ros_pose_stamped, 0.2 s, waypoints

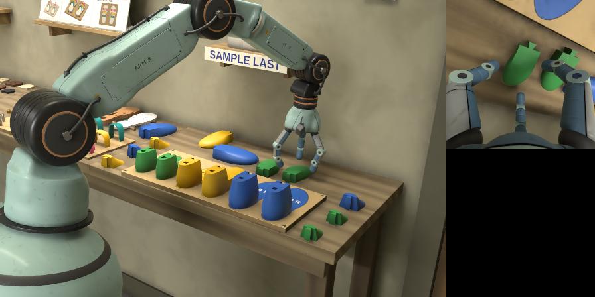R 575 -186 40, -2 3 -100, 14 99 3, 80, tips 0 -48 147, 42 24 146, -42 24 147. Base. Camera -596 -747 552, 77 53 -35, 57 -82 3
pose: {position: {x: 0.5745, y: -0.1855, z: 0.0400}, orientation: {x: -0.069, y: -0.997, z: -0.014, w: 0.013}}
gripper: {position: 0.0804}
thumb: {thumb_x: 0.0000, thumb_y: -0.0482, thumb_z: 0.1468}
index: {index_x: 0.0416, index_y: 0.0239, index_z: 0.1465}
middle: {middle_x: -0.0419, middle_y: 0.0242, middle_z: 0.1465}
base: {forward: 0.0000, left: 0.0000, turn_left: 0.000}

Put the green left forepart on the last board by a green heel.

pose: {position: {x: 0.5746, y: -0.1856, z: 0.0240}, orientation: {x: -0.069, y: -0.997, z: -0.012, w: 0.008}}
gripper: {position: 0.0809}
thumb: {thumb_x: 0.0000, thumb_y: -0.0491, thumb_z: 0.1468}
index: {index_x: 0.0419, index_y: 0.0242, index_z: 0.1465}
middle: {middle_x: -0.0422, middle_y: 0.0245, middle_z: 0.1465}
base: {forward: 0.0002, left: 0.0000, turn_left: 0.000}
